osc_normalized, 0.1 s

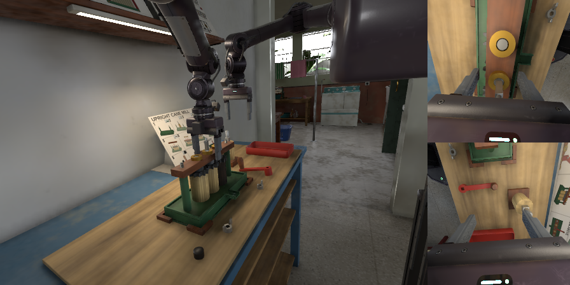R 480 -259 242, 0 0 -100, 100 -2 0, 85. L 474 10 165, 0 0 -100, -100 3 0, 70. Base. Camera 119 543 376, 51 -82 -26, -86 -50 -8

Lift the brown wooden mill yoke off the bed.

[0.000, 0.000, 0.000, 0.000, 0.000, 0.000, -0.55, 0.003, 0.001, 0.001, 0.000, 0.000, 0.000, 0.46, 0.000, 0.000, 0.000]
